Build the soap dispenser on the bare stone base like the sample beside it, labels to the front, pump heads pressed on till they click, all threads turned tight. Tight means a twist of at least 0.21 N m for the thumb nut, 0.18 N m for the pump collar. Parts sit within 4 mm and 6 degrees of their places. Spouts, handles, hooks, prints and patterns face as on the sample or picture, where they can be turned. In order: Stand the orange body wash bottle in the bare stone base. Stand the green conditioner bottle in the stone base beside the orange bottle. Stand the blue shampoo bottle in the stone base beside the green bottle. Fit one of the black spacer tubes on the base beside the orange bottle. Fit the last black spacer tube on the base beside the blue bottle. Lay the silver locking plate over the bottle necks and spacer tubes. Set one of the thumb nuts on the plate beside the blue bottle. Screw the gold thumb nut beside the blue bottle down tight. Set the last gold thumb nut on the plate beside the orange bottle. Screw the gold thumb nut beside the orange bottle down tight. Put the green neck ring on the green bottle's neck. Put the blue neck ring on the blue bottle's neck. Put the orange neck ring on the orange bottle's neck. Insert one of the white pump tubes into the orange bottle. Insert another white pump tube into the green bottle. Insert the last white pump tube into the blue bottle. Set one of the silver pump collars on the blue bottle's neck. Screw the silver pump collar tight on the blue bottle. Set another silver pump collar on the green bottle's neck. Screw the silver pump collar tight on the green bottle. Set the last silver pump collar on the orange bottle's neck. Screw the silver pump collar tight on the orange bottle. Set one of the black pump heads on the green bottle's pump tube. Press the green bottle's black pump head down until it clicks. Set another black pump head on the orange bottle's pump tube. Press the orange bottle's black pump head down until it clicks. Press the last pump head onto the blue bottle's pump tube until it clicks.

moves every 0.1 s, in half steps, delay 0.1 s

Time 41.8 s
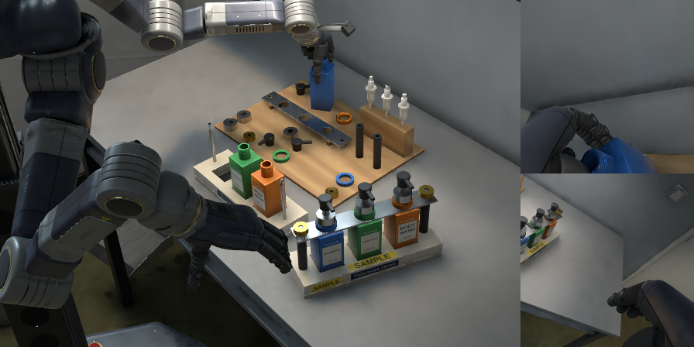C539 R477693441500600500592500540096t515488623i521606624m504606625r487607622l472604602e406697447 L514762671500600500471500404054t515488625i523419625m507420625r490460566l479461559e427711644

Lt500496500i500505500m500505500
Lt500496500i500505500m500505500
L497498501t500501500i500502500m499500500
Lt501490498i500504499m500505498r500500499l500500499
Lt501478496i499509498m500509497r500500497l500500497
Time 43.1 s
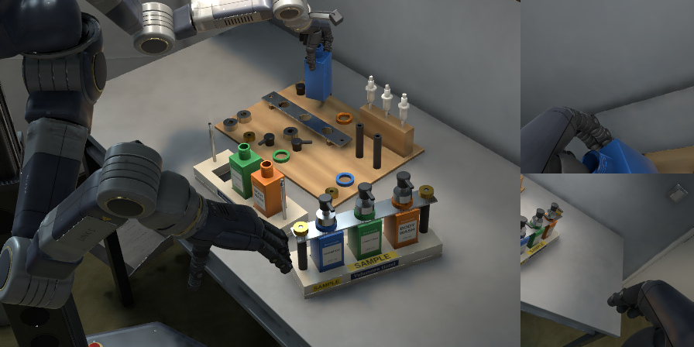C539 R477693441500600500592500540096t515488623i521606624m504606625r487607622l472604602e406698447 L510749666500600501446501416044t515484624i524425625m506425625r490460559l479460554e416716645

L464496460500564500500
L465498459500564500500r499499499l500499499
L465498459500564500500
L465496459500564500500e457508495
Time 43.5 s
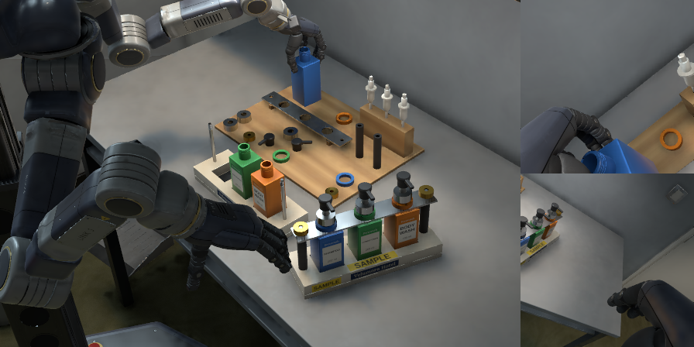C539 R477693441500600500592500540096t515488623i521606624m504606625r487607622l472604602e407697447 L503748657500600500413501452044t515484624i524425625m506425625r490459557l479459552e403721642

L465496459500564500500r500499499l500499499
L466498462499564502500
L464498460499564502500
L464498460500566500500
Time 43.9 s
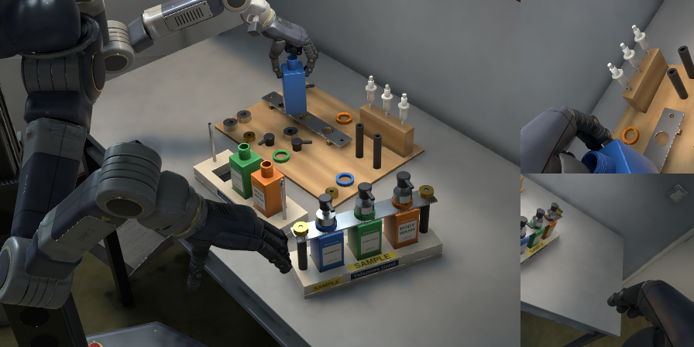C539 R477693441500600500592500540096t515488623i521606624m504606625r487607622l472604602e407697447 L496748649500600500400500492044t515484624i524425625m506425625r490458556l478458551e397721642

L465498459500566500500
L464498460500564500500e492488526
L464498460499564502500e497486529
L466498462499564502500e503484527
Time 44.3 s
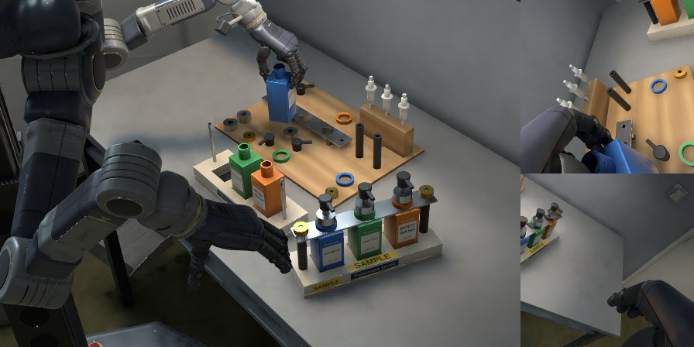C539 R477693441500600500592500540096t515488623i521606624m504606625r487607622l472604602e407698447 L488747638501600500411501546044t515484624i524425625m506425625r490458556l478458551e393720646

L467498460500564500500e509484526
L464498460500564500500
L464498460499564502500
L464496460499564502500
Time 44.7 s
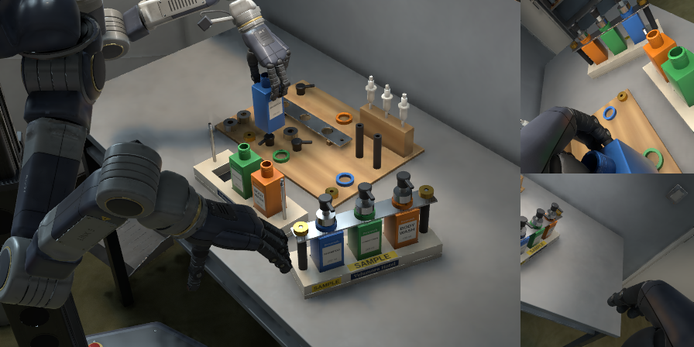C539 R477693441500600500592500540096t515488623i521606624m504606625r487607622l472604602e407697447 L482747631501600500438500579044t515484624i524425625m506425625r490458556l478458551e395717650

L465496459500564500500
L465498459500564500500
L465498459500564500500e531480522
L466496462500562500500e534480521
